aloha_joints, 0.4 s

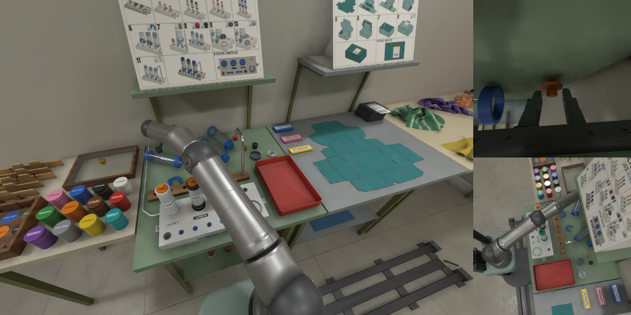R joints -18 66 18 43 -67 71 -83, 798 167 33, 47 -56 -68, 76 65 0, 30. Torso joints 447. Base. Camera 12 127 604, 70 -20 -69, -28 -96 0
[-0.309, 1.155, 0.313, 0.751, -1.164, 1.241, -1.456, 0.27, 0.447, 0.000, 0.000, 0.000]

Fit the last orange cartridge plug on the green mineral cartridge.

[-0.307, 1.153, 0.313, 0.756, -1.165, 1.238, -1.454, 0.06, 0.447, 0.000, 0.000, 0.000]
